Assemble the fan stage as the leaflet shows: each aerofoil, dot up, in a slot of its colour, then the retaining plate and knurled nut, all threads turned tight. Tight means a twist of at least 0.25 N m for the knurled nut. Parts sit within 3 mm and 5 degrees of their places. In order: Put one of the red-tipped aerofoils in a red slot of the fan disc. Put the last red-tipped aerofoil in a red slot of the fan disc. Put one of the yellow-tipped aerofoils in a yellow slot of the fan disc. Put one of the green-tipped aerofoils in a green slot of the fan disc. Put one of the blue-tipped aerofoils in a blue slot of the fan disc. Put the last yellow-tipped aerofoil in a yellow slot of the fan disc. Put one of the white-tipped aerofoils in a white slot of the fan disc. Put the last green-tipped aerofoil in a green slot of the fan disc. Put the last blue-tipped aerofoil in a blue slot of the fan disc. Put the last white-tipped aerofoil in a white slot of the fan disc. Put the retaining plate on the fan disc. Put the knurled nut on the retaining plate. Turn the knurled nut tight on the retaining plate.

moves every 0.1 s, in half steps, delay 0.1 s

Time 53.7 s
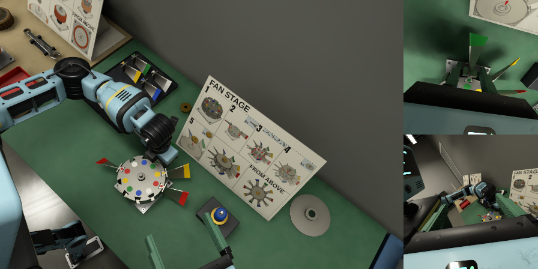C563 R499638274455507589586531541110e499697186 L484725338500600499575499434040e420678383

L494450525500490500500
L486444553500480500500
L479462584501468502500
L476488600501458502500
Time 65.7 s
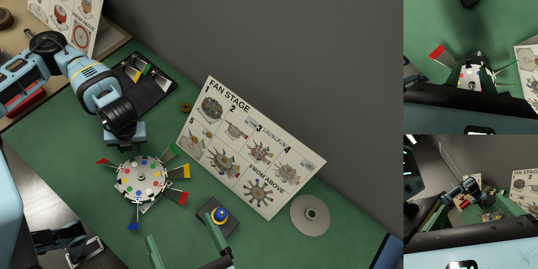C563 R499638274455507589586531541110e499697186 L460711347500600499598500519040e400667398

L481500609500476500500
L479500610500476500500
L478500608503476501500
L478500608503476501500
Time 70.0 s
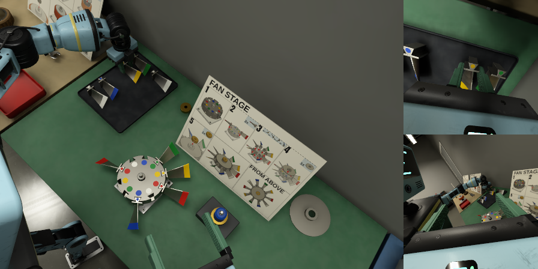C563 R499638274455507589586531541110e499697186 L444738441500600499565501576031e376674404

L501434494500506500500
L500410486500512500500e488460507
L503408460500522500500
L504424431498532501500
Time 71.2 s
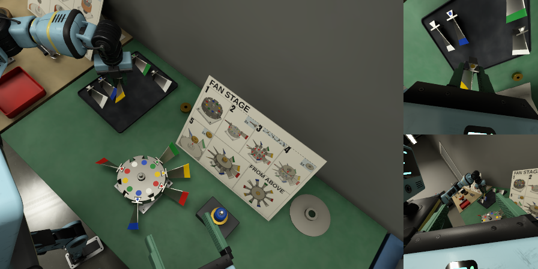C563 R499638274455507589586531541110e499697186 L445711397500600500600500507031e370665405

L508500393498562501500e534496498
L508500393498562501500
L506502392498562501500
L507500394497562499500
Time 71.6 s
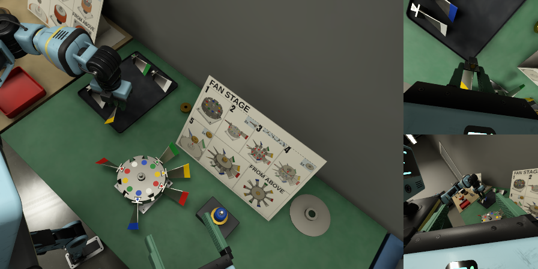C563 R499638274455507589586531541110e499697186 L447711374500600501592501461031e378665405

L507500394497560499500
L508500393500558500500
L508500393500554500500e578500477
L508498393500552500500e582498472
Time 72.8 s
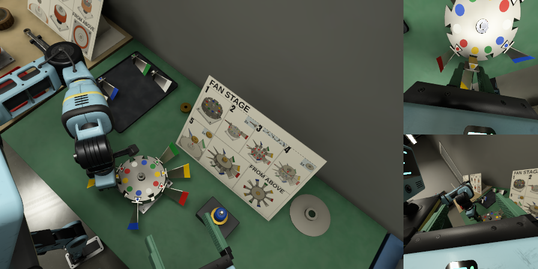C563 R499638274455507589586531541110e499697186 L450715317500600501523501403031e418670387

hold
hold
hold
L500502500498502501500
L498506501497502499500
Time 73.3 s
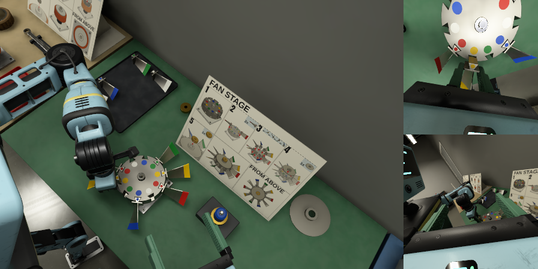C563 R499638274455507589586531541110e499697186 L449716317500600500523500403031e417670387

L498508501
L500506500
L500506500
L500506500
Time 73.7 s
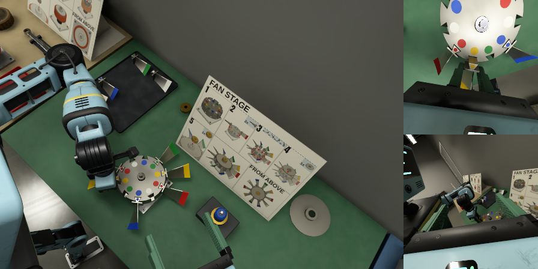C563 R499638274455507589586531541110e499697186 L449718317501600500522499403031e417671388

L500508500
L500510500
L500512500
L500512500
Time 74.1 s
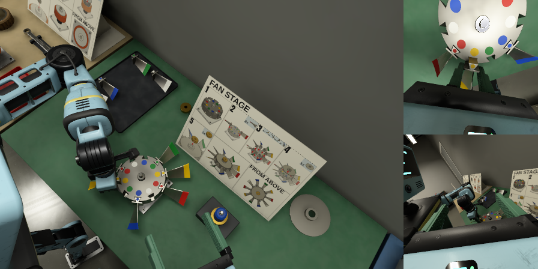C563 R499638274455507589586531541110e499697186 L449720317500600500522499403031e416672388

L500510500
L500510500
L500510500
L500512500
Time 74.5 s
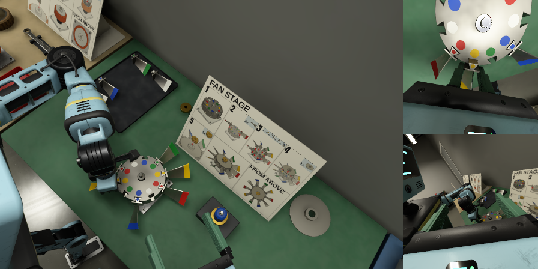C563 R499638274455507589586531541110e499697186 L449722317500600500522499403031e416674387

L500512500
L500512500
L500510500
L500510500
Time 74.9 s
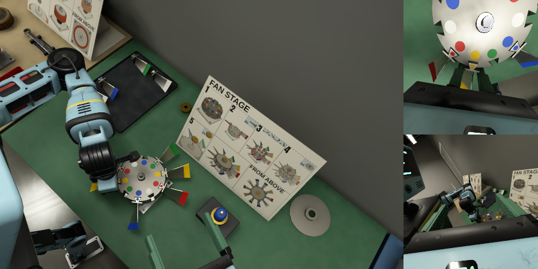C563 R499638274455507589586531541110e499697186 L449725317500600499522499403031e416675387

L500510500
L500510500
hold
hold
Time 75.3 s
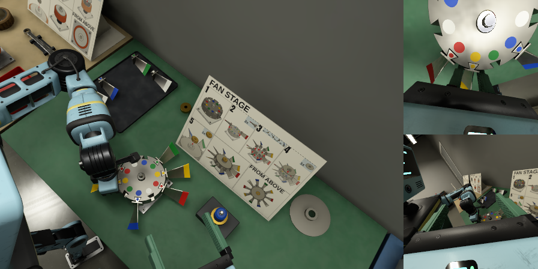C563 R499638274455507589586531541110e499697186 L449727317501600500522499403031e416676387

L498502501500500500510
L498502501500500500509
hold
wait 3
L500488500
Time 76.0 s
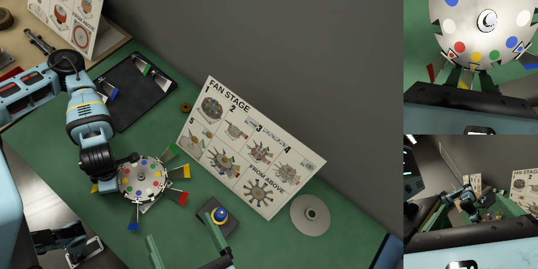C563 R499638274455507589586531541110e499697186 L449727317501600500522499403040e415676388

L499472503500498500500
L493450519500490500500
L485442540500480500500
L474460571501466502500
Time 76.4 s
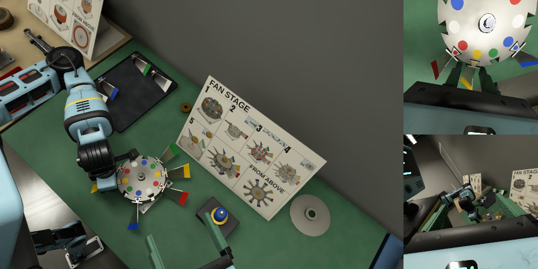C563 R500638273455507589586531541110e499697186 L448719319501600499527499404044e413672390

L466484592501452502500e409480555
L462498597500444500500
L464500593500440500500
L463502592501436502500
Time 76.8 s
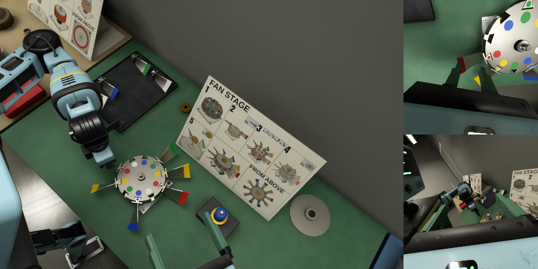C563 R499638274455507589586531541110e499697186 L441716339501600500560499420040e391669401

L465500591501434502500
L466500592501430502500
L466500592500428500500
L465500591500428500500
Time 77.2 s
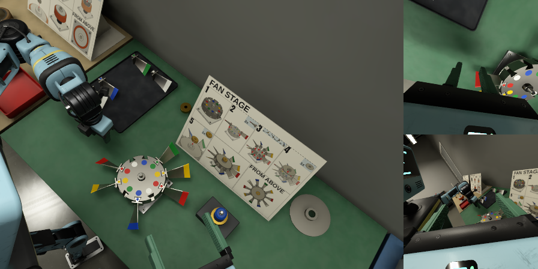C563 R499638274455507589586531541110e499697186 L434716358500600500591500459040e369668405

L467500590500428500500
L467500590501430502500
L465500591501430502500
L466500592500432500500
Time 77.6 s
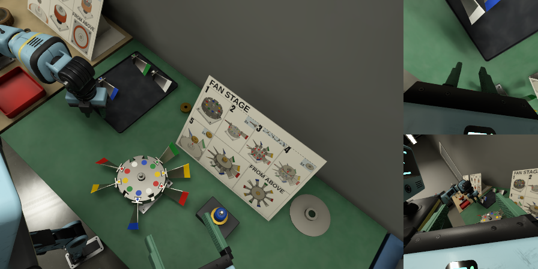C563 R499638274455507589586531541110e499697186 L427716378500600499599500511040e352665404

L466504592500434500500
L465516591500438500500
L466526588500444500500
L471540577500454500500
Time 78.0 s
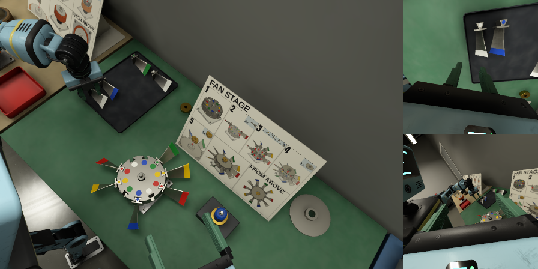C563 R499638274455507589586531541110e499697186 L420718398501600499582500557040e341664402

L477548562501462502500
L487544536501474502500
L495532515502486499500
L498518504502494499500
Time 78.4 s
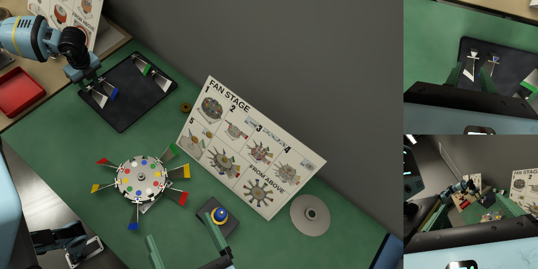C563 R499638274455507589586531541110e499697186 L416727409500600498566501575040e339665401

L498508501
hold
hold
hold
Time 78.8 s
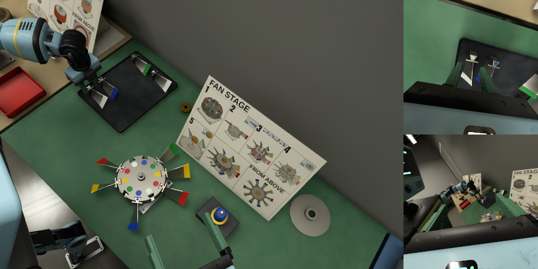C563 R499638274455507589586531541110e499697186 L416729409501600499565500576040e339665401

L500504500
L498510501
L497520502
L496528505
L498534504
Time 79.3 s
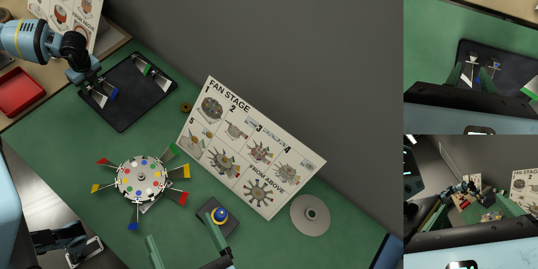C563 R499638274455507589586531541110e499697186 L416732409501600499565500576040e339665401

L498532501
L500522500
L500512500
hold
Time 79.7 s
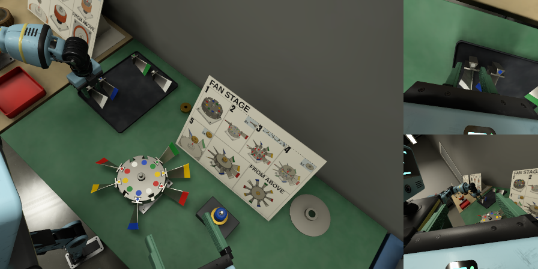C563 R499638274455507589586531541110e499697186 L415738410501600499565500576040e339667401

hold
L500500500501500502460
hold
hold
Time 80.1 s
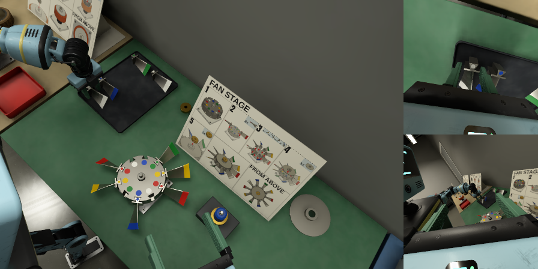C563 R499638274455507589586531541110e499697186 L415738410500600499565500576032e340667401

hold
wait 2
L500488500
L502470499499502498500
L503438498499510498500
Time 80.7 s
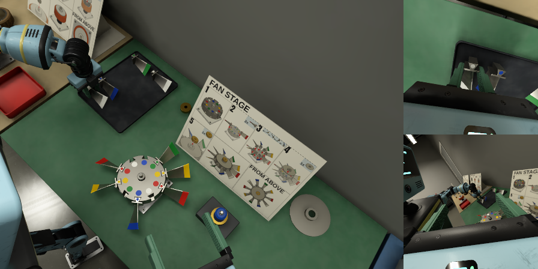C563 R499638274455507589586531541110e499697186 L415736410500600499565500576031e339666401

L506414491500524500500
L518414472500546500500e508482505
L531428455500566500500
L538446443500580500500
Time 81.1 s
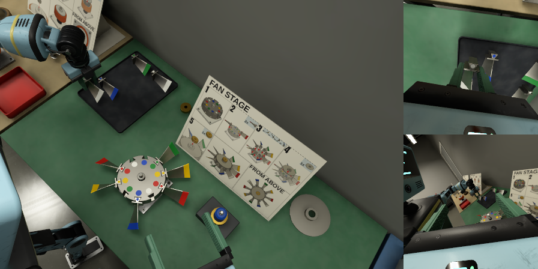C563 R499638274455507589586531541110e499697186 L418720406501600499582500557031e341663402

L540462439500588500500
L540474437500590500500
L542480438500592500500
L542488438500594500500e556500510
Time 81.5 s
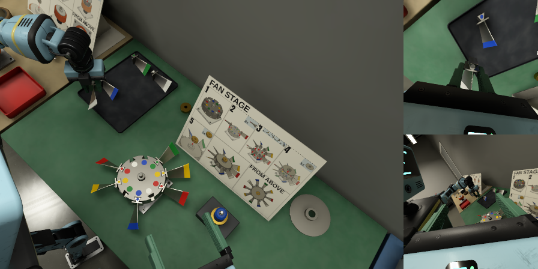C563 R499638274455507589586531541110e499697186 L426712392500600500600500495031e351664404

L542494438500594500500e557500509
L539498438500594500500e558504506
L538500441498594501500e557506504
L538498441499594498500
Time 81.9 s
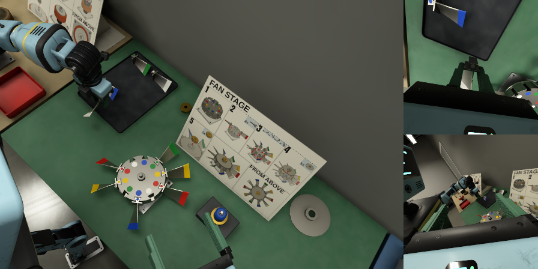C563 R499638274455507589586531541110e499697186 L434711379500600500573500432031e363664406

L540500439499594498500
L540500439499594498500
L540500439500594500500
L540500437500592500500e574500489
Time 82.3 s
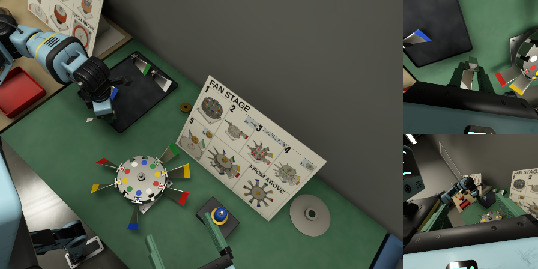C563 R499638274455507589586531541110e499697186 L443711366501600500511500401031e378666405

L542500436500592500500
L545500432500590500500
L545500429500586500500
L543508433497576499500
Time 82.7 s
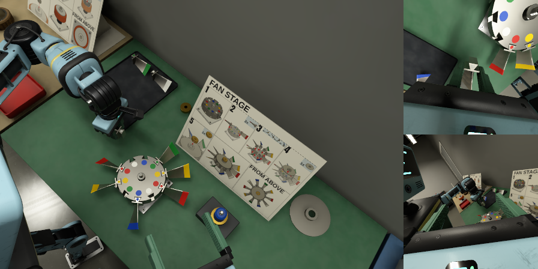C563 R499638274455507589586531541110e499697186 L452711352500600500446500416031e395667400

L540516439497564499500
L526524458500544500500
L514522477500526500500
L505514492499512498500
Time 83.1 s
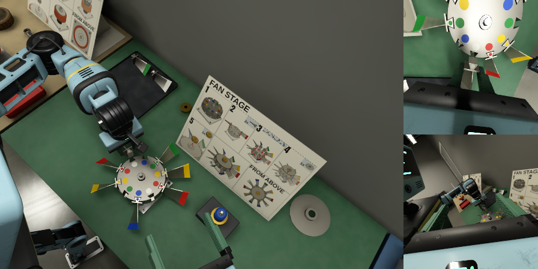C563 R500638274455507589586531541110e499697186 L459715341500600500417500445031e405670395

L502508499
L500504500500502500500
L500500500
hold
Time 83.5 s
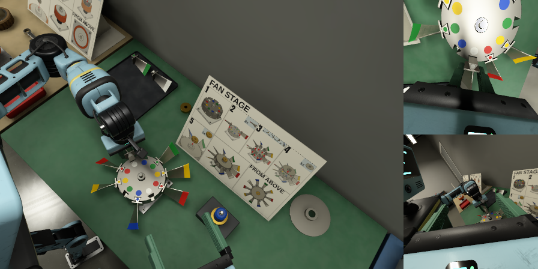C563 R499638274455507589586531541110e499697186 L459716340500600499414500448031e405670395

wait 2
L500502500
L501504502502500499500
L501506502
L500506500
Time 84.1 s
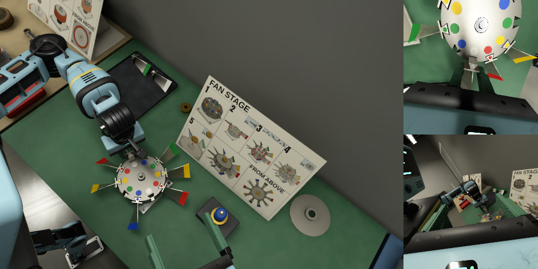C563 R499638274455507589586531541110e499697186 L459717340500600500414500448031e405670395

L499506498
L500506500
L500508500
L500512500
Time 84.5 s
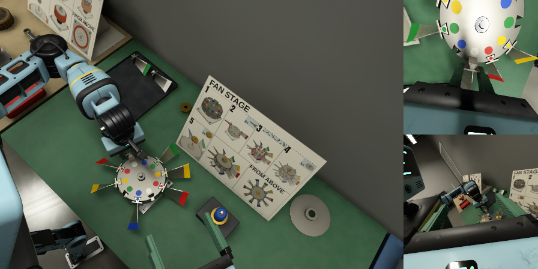C563 R499638274455507589586531541110e499697186 L459718340500600500414500448031e405671395

L500512500
L500512500e500498500
L500512500
L500510500
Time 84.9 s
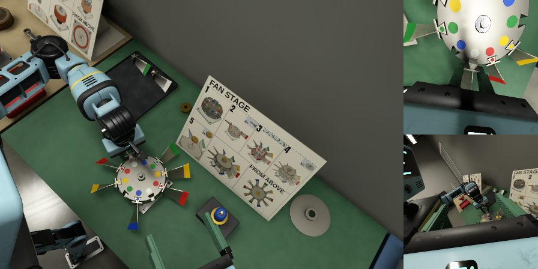C563 R499638274455507589586531541110e499697186 L459721340500600500414500448031e404672395

L500510500
L500510500
L500512500
L500512500
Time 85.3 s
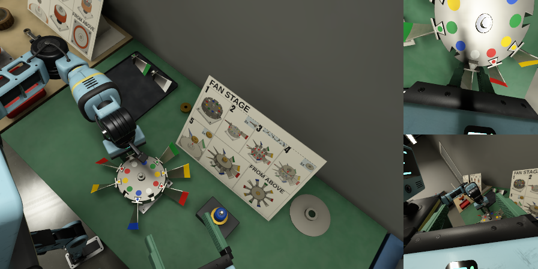C563 R499638274455507589586531541110e499697186 L459723340500600500414500448031e404673395

L500512500
L500510500
L500510500
L500508500
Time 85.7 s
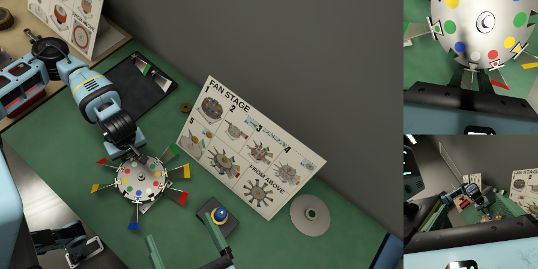C563 R499638274455507589586531541110e499697186 L459726340500600500414500448031e404674395

hold
hold
L500502500501500502510
L500502500501500502509
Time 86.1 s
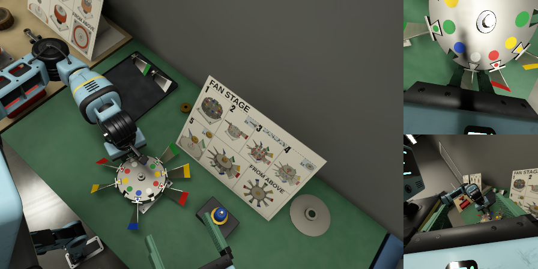C563 R499638274455507589586531541110e499697186 L459726340500600500414500448032e404674395

hold
hold
hold
hold
L500486500
